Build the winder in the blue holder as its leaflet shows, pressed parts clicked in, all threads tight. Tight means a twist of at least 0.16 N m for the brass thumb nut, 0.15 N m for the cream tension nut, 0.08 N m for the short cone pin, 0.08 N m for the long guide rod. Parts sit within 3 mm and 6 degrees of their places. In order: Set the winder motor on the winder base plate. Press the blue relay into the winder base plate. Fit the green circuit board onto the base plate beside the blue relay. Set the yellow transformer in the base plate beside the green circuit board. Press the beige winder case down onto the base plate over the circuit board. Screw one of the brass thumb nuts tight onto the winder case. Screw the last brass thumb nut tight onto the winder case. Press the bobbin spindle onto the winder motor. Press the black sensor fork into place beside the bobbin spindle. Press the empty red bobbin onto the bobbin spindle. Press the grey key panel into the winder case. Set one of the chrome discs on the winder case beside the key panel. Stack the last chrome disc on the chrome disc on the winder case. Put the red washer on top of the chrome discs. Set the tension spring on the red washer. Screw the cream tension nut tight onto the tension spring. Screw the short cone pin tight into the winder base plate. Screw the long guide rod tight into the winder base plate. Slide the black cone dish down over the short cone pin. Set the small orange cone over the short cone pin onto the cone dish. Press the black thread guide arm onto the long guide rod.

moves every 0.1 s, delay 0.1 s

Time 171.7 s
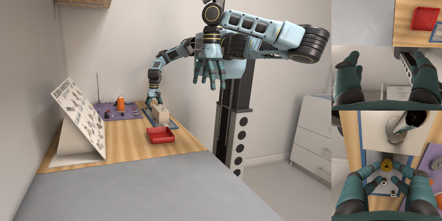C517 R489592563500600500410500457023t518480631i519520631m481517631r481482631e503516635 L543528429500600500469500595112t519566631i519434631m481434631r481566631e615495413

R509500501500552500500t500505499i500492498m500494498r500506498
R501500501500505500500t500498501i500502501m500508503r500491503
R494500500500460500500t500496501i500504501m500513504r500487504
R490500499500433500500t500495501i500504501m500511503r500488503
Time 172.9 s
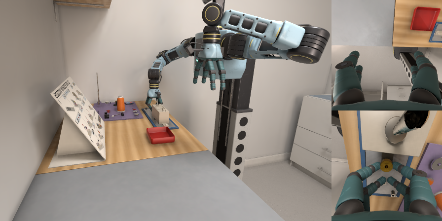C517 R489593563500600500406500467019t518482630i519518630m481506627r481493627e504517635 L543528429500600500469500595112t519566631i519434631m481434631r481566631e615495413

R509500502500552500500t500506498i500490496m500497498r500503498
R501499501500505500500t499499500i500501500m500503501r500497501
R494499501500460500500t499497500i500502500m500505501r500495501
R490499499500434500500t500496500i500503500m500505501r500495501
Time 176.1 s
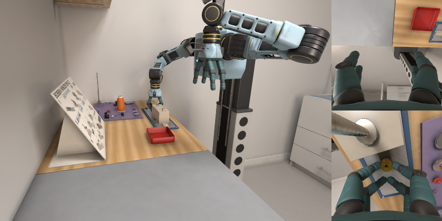C517 R491592564500600500400500505020t519482631i519518631m481508628r481492628e505517636 L543528429500600500469500595112t519566631i519434631m481434631r481566631e615496413

R498500501500478501500t500499500i500501500m500499499e497496499
R492500500500443501500t500497499i500502499m500501499r500499499
R489500498500427500500t500496499i500503499m500503499r500497500
R489499495500423500500m500503500
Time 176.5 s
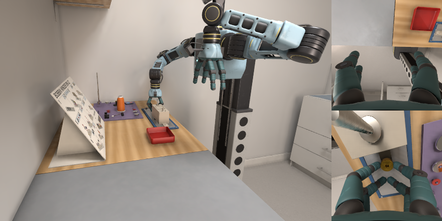C517 R490593564499600500401499484025t519480630i519521631m481509628r481492627e505517636 L543528429500600500469500595112t519566631i519434631m481434631r481566631e615496413

R491499494500430500500t500503501m500509504r500491504
R497499498500471501500t500506499i500490497m500498500r500502500
R503500503500519500500t500502501i500497501m500506503r500494503
R509500506500557500500i500499500m500502501r500498501
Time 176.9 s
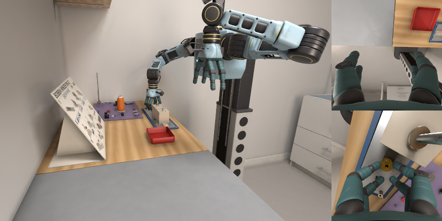C517 R487592562500600499429499429022t519481630i519519630m481513629r481488629e503516635 L543528429500600500469500595112t519566631i519434631m481434631r481566631e615496413

R511500506500573500500t500506499i500492498m500493498r500507498
R513500504500577500500t500512495i500483493m500483492r500517492
R512500502500569500500t500513495i500482493m500483492r500517492
R505499501500529500500t500508497i500487495m500494497r500506497
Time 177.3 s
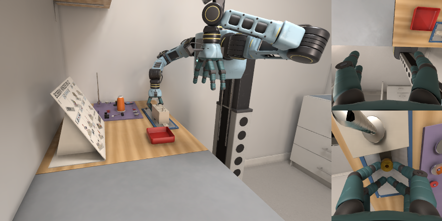C517 R491593564500600500400500500020t519483630i519518630m481506627r481494627e505517636 L543528429500600500469500595112t519566631i519434631m481434631r481566631e615496413

R497499501500482500500t500500499i500497499m500507502r500492502
R492499500500444500500t500495501i500503501m500516504r500484504e494493497
R490499498500427500500t500495501i500504501r500484504
R490499496500423500500t500495501i500505501m500511503
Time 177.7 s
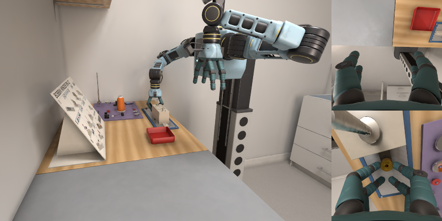C517 R490592564500600500401500484024t519480630i519520631m481515629r481485629e505517636 L543528429500600500469500595112t519566631i519434631m481434631r481566631e615496413

R491500494500430500500t500503500i500501500m500501501r500500501
R497500498500471500500t500508498i500488497m500489497r500512497
R503500503500518500500t500519492i500471487m500471487r500529487
R508499506500556500500t500499501i500498501m500500501r500500501
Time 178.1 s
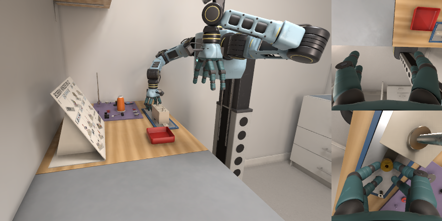C517 R487593562500600500429500429020t519482630i519518630m481515630r481486630e503516634 L543528429500600500469500595112t519566631i519434631m481434631r481566631e615495413

R511499506500573500500t500503500i500495499m500501501r500499501
R513499504500577500500t500508498i500487495m500497499r500504499
R512500502500570500500i500486495m500491496r500509496
R505500501500529500500t500502499i500495499m500497499r500503499
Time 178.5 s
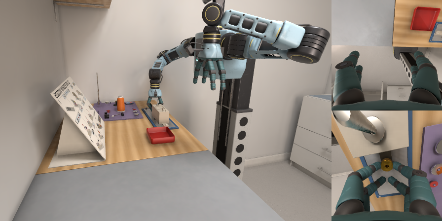C517 R490592564500600500401500489020t519482630i519518631m481510629r481490629e505517636 L543528429500600500469500595112t519566631i519434631m481434631r481566631e615495413

R498500501500482500500t500498500i500502500m500504501r500496501
R492500500500444500500t500495500i500504500m500506501r500494501
R490500498500428500500i500504500r500494501e492493496
R490499495500423500500t500498500
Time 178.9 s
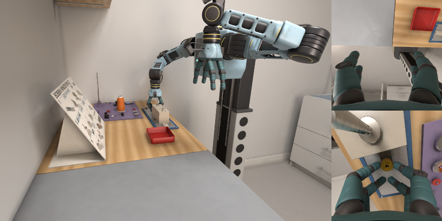C517 R490593564500600500401500484026t519479630i519521631m481511628r481490628e505517636 L543528429500600500469500595112t519566631i519434631m481434631r481566631e615495413

R491499494500430500500t500503501i500496500m500506503r500493503
R497499498500471500500
R502500503500518500500t500501500i500499500r500496502
R508500506499556500500t500504498i500493498m500493498r500508498
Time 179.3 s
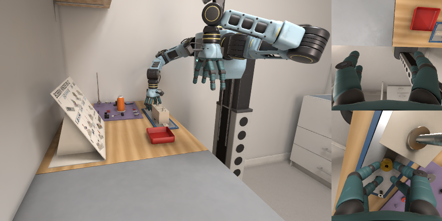C517 R487592562500600500429500430023t519480631i519519631m481516631r481483631e502516634 L543528429500600500469500595112t519566631i519434631m481434631r481566631e615495413

R511500506499572500500t500502500i500498500m500501500r500499500
R513500504500577500500t500501500m500499500r500501500
R512499502500570500500t500501500i500497499m500499500r500501500
R505500501500529500500i500498499m500499499r500502499
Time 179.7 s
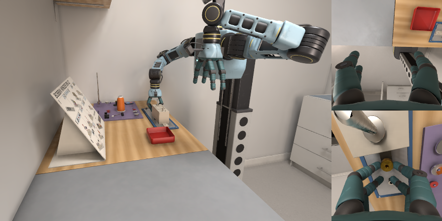C517 R491592564500600500400500499023t519481631i519520631m481515630r481485630e505517636 L543528429500600500469500595112t519566631i519434631m481434631r481566631e615495413

R498500501500482500500t500499500i500500499m500500499r500500499
R492500500500444500500t500497500i500503500m500503500r500497500
R490499498500428500500
R489499496500423501500t500499500i500502500
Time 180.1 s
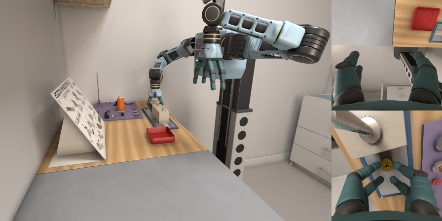C517 R490593564500600500401500484026t519479631i519521631m481515630r481485630e505517636 L543528429500600500469500595112t519566631i519434631m481434631r481566631e615495413

R491499494500430501500t500501500i500499500m500503501r500498501e491496492
R497500498500471500500t500506498i500490497m500493498r500507498e495496497
R503500503500518500500t500503500i500496500m500501501r500498501
R508500506500556500500t500507498i500489497m500490497r500510497
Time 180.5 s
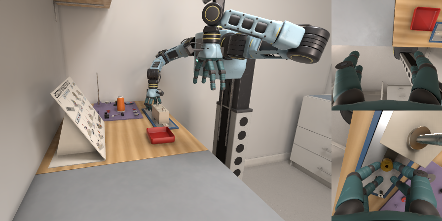C517 R487593562500600500429500429021t519481630i519519630m481514630r481486630e503516635 L543528429500600500469500595112t519566631i519434631m481434631r481566631e615495413

R510499506500568500500t500512496i500481493m500484493r500517493
R509499504500553500500t500513495i500479491m500482492r500519491
R505499503500530500500t500511496i500482493m500490496r500510496
Rt500508497i500487495m500497499r500503499
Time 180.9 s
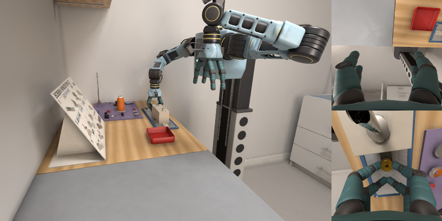C517 R490593564500600500401500487019t519483630i519518631m481506627r481495627e504517636 L543528429500600500469500595112t519566631i519434631m481434631r481566631e615495413

Rt500505499i500491497m500500501r500500501
Rt500504499i500493498m500502501r500498501
Rt500503500i500495499m500504502r500497502
R503500501499513500500t500502500i500497499m500505502r500495502
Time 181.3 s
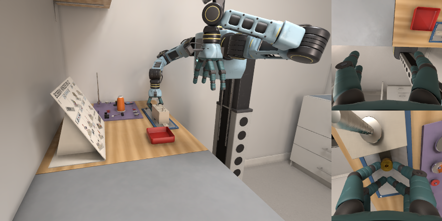C517 R490592564500600500400500493020t519482630i519518631m481508628r481493628e505517636 L543528429500600500469500595112t519566631i519434631m481434631r481566631e615495413

R506500501499536500500t500501500m500505502
R506500501500532500500i500499499m500501500r500499500
R500500501500498500500t500501500i500499500m500497499r500503499
R494500501500458500500t500498500i500502500m500499499r500501499
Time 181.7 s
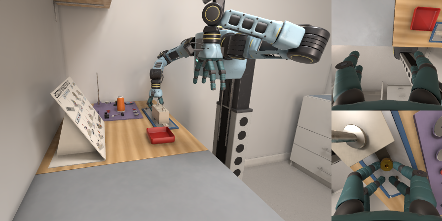C517 R492592564500600500402500521022t519481631i519519631m481512630r481489630e505517637 L543528429500600500469500595112t519566631i519434631m481434631r481566631e615495413

R490500499500433500500t500496499i500504500m500502499r500498499
R489500497500424500500t500496500r500496500
R490499494500423500500t500499500i500502500m500508501r500491501
Rt500502500i500496499m500502501r500497501
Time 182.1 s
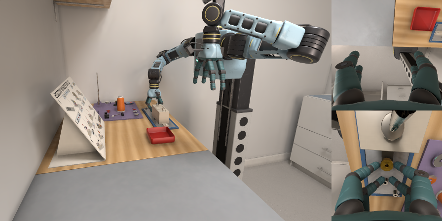C517 R489593564500600500407500463028t519478631i519522631m481512629r481489629e504516636 L543528429500600500469500595112t519566631i519434631m481434631r481566631e615495413

R500499500500495500500t500511497i500483495m500489497r500511496
R506500505500540500500t500502500i500497500m500502501r500498501
R510500507500567500500t500509497i500487495m500489496r500511496e506499507
R512500506500576500500t500509497i500485494m500491496r500510496
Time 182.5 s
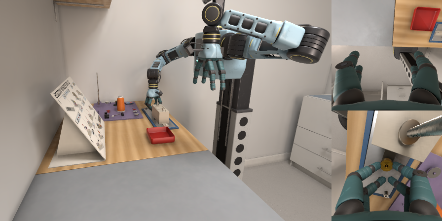C517 R488592563500600500415500448021t519481630i519518630m481511629r481489629e503516635 L543528429500600500469500595112t519566631i519434631m481434631r481566631e615495413

R513500503500578500500t500510497m500489496
R509500501500552500500t500505499i500492498m500498500r500502500
R501499501500505500500t500499500i500501500m500504501r500495501
R494500500500460500500t500497500i500503500m500506501r500493501
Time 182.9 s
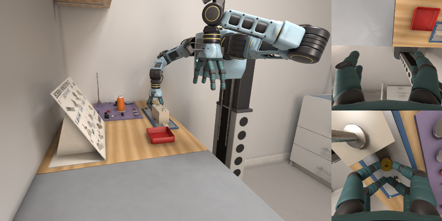C517 R491593564500600500402500520020t519482630i519518630m481507628r481493628e505517637 L543528429500600500469500595112t519566631i519434631m481434631r481566631e615495413

R490500499500433500500t500496500i500503500m500507501r500493501
R490500497500424500500
R490499494500422500500t500499500
R495499496500448500500t500501500i500497500m500501501r500499501
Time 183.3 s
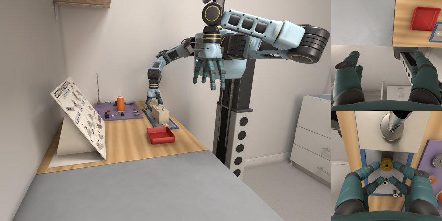C517 R488593563500600500412500453027t519478630i519521630m481513629r481487629e504516636 L543528429500600500469500595112t519566631i519434631m481434631r481566631e615495413

R500499500500495501500t500512496i500483494m500486495r500514495
R506500505500540500500t500503501i500497501m500504502r500496502
R510500507500567500500t500502500i500494499m500498500r500502500
R512500506500576500500t500508497i500483494m500491496r500509496
